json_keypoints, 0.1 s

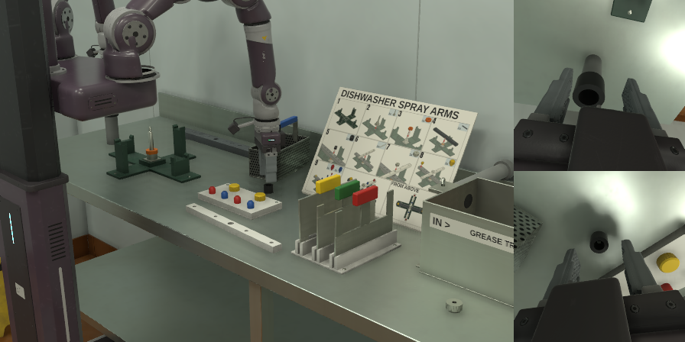R 387 -306 832, 0 0 -100, -50 -87 1, 54. L 349 362 949, 1 0 -100, -100 0 -1, 65. Base. Camera -940 -1704 1494, 64 70 -32, 73 -68 -2
{"right": {"points": [386.7, -305.5, 951.8, 405.1, -273.8, 831.6, 368.0, -338.4, 831.9]}, "left": {"points": [348.8, 361.9, 1069.1, 307.2, 362.1, 948.9, 391.7, 361.8, 949.4]}, "base": [0.0, 0.0, 0.000]}

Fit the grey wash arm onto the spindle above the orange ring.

{"right": {"points": [386.3, -306.8, 931.9, 405.5, -274.5, 812.0, 367.9, -338.8, 811.8]}, "left": {"points": [349.1, 361.5, 1069.1, 307.5, 361.8, 948.9, 392.0, 361.5, 949.4]}, "base": [0.0, -0.1, 0.000]}
